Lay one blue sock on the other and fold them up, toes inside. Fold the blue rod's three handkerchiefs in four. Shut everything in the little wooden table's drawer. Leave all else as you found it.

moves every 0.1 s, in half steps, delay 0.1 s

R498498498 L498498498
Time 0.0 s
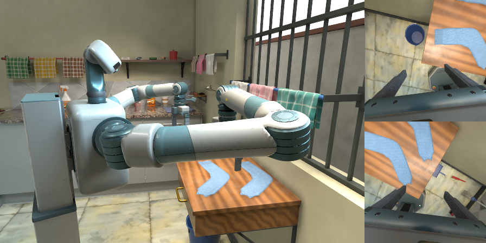C513 R543589460500600500549500413128e560535378 L498593571500600500549500413128e424537612

B501504496
B505514485
B510528470
B515541455
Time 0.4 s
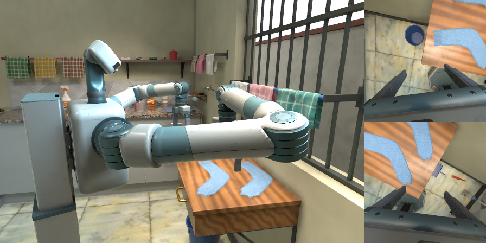C513 R542589459500600500547500412128e559535378 L500593571500600501547500412128e426537614

B519551445
B522557438
B523559436
B522556437
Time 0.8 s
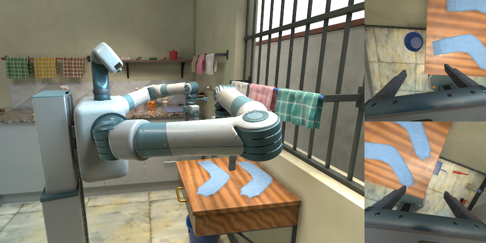C513 R539589462500600500532500405128e544535378 L516593579500600500532500405128e448537631

B519551443
B516542453
B511531465
B506517480
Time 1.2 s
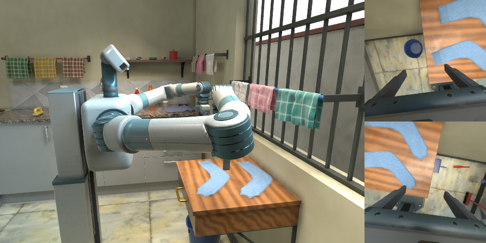C513 R538589464500600500517500401128e528535380 L533594583500600500517500401128e475537645

hold
hold
hold
hold
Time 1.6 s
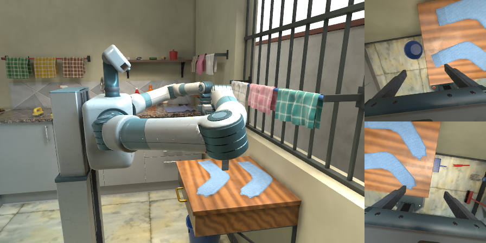C513 R537589462500600500515500401128e524535380 L535593582500600500515500401128e481537647

hold
hold
hold
hold
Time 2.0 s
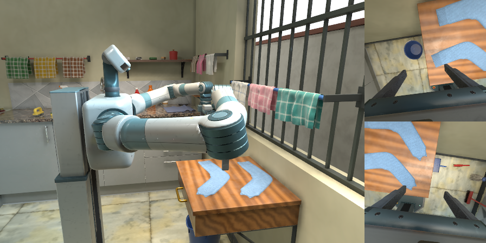C513 R537589463500600500515500401128e524535380 L535593583500600500515500401128e481537647

hold
L498498500
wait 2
R504500503500502500500 L505500495500500498497
R511500508500506500490 L512504490500498498488
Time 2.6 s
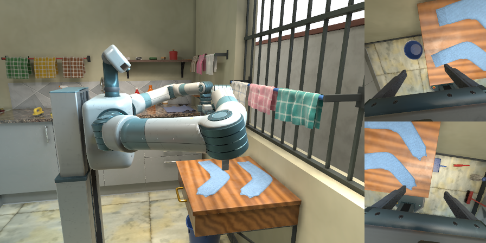C513 R537589463500600500515500401128e524535380 L535593583500600500515500401128e481537648

R526504516500514500500 L528512478501498496500
R541510525500520500484 L543520470501496494489
R554518533500528500500 L561530461501496492500
R563524536500532500490 L572536455502494490488
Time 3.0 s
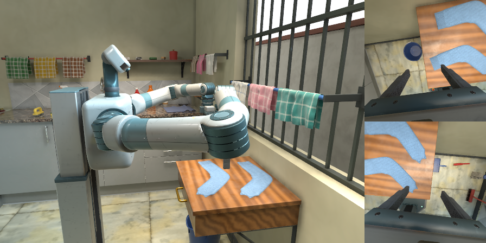C513 R540590465500600500509500400108e526536382 L538595580502600500516500401105e484538645

R567530539500534498500 L578540454502494488500
R567536539500536498490 L580542454502494488488
R565542539500536498500 L580546456502494488500
R561546536500538498489e525518545 L580548458502494488488
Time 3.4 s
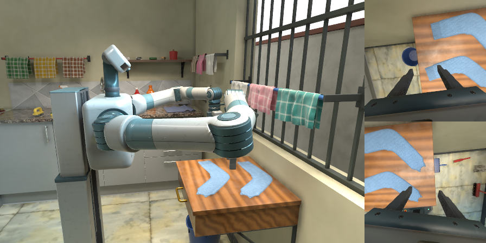C513 R552595471499600500490500401088e530538389 L551602573507600501519500402081e492541639

R559552534500536498500 L581550462504494486500e551520449
R558556531500536498490 L581550464504494486490
R554558529500536498500 L580550466502494488500
R552560527500538498491 L578552468502494490494
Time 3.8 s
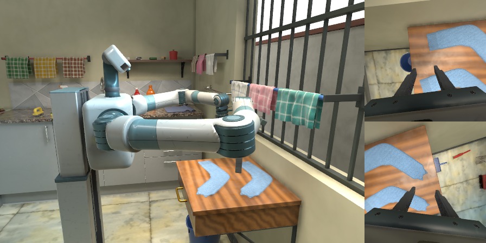C513 R561603477499600500471499404067e534541396 L564610567513599504522501402059e500544631

R549564526500536498500 L579554472
R547566524500536498492 L579556476500496500495
R543574523500534498500 L578560478497496504500
R540580518500532498494 L576562480497496506495
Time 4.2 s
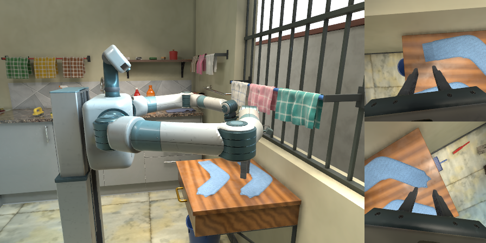C513 R569613481500600500453499412050e537546401 L576618563514599504525500403048e507548623

R536584518500530498500 L570560483497496506500
R530580515500526498500 L563554486499496504500
R521566509500520498500 L548542491
R513546506500514498500 L533530495500498502500
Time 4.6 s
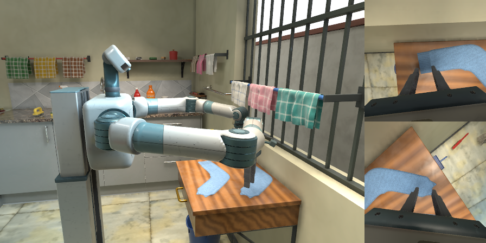C513 R575626483500600500439500421044e539553406 L587627560511599503527500404043e513554613

R506526503
R502512502500504498497
R500504502500502500497
R498500500 L500500500
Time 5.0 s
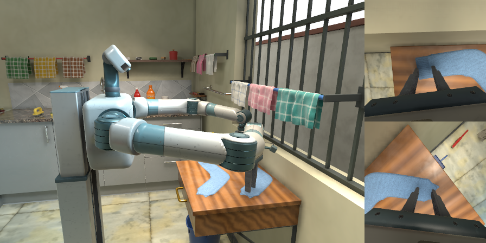C513 R576630484500600500436500423041e539556407 L591630560510599503527500404043e515557609

hold
hold
L498498500
hold
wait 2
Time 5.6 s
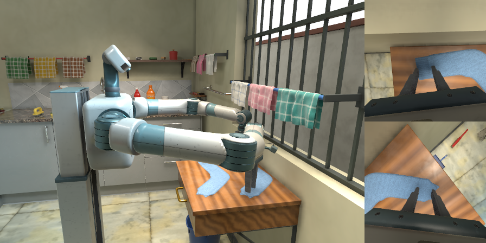C513 R576631484500600500435500424041e539557407 L591631559510599503527500404043e516557608

hold
R496496501 L496496501
hold
hold
L496496499
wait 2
R498502500 L498502500
R498508500 L498510500
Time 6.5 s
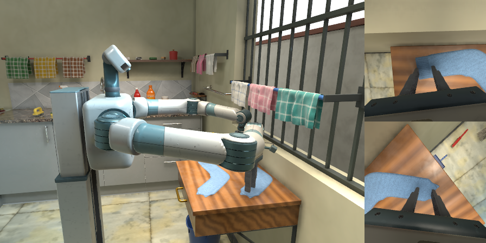C513 R576630484500600500435500424041e539556407 L591630560510599503528500404043e515557609

R498516500 L498516500
R498518500 L498518500
R498516500 L500516500
hold
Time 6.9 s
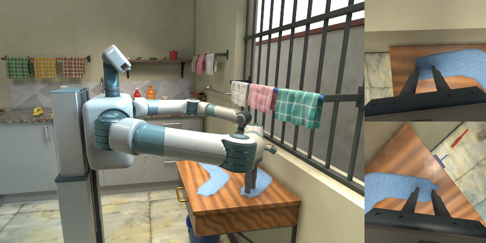C513 R576632484500600500435500424041e539557407 L591632559510599503527500404043e515558608

hold
L498500502500500500497
L498500502500500500496
hold
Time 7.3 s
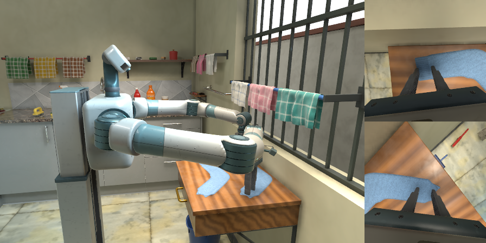C513 R576634484500600500435500424041e539558407 L591633559510599503527500404040e515559608

L498500500500500500503
hold
hold
hold
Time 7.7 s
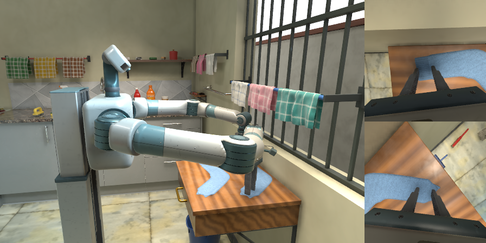C513 R576634484500600500435500424041e539558407 L591633559510599503527500404042e516559608

R498500500 L498502502
R498502500
R498504500 L498504502
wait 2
R498504500
hold
R498504500500500500496 L498504500500500498494
R500504502 L498506498
R502504502500500500494 L499506496500500500495
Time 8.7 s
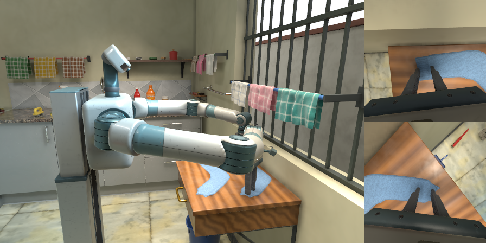C513 R576634484500600500435500424037e539558407 L591634559510599503527500404036e516559608

R503504505 L501504494500500500500
R503506507500500500495 L501504492500500500495
R505504507 L502504490
R503504507500500500495 L500506490500500500495
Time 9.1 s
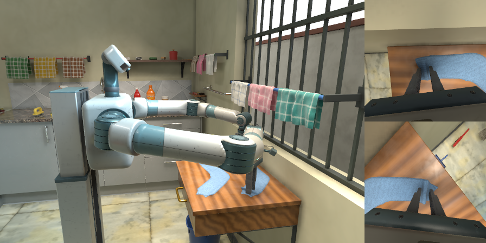C513 R576634484500600500435500424026e539559408 L591634559510599503528500404027e516559608

R505504507 L500506490
R503504507500500500495 L500504490500500500495
R505504507 L500504490
R503504507500498500495 L502506490500500500495
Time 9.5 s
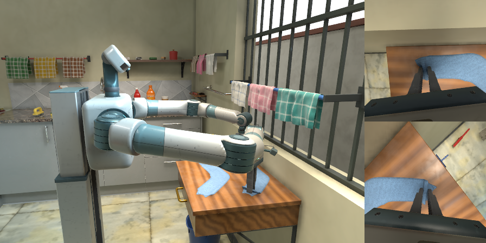C513 R577634485500600500435500424016e540559409 L591634558510599503528500404017e516559607

R505504509 L502506490
R503504509500500500494 L502504490500500500494
R505504509500500500494 L500504490498500500494
R505504507 L499504492
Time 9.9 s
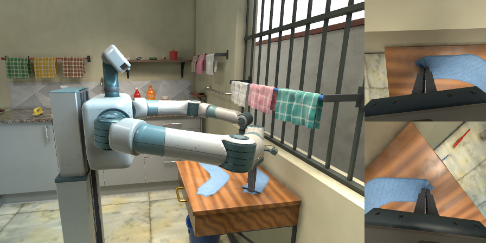C513 R578634486500600500436500424004e540559410 L592634556510599503528501404004e517559605

hold
R501504504
L499504496
hold
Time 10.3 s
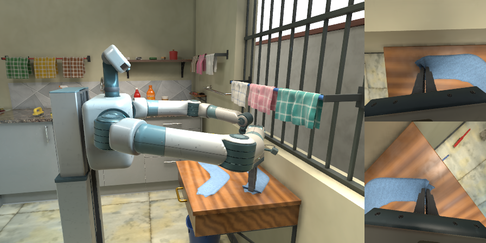C513 R579634487500600500436500424004e540559411 L592634556510599503528500404004e517559605

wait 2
R498502502 L498500500
R498496502 L496496499500500498500
R496486501 L494484499501500496500
R492474501500498500500 L492470501503500494500
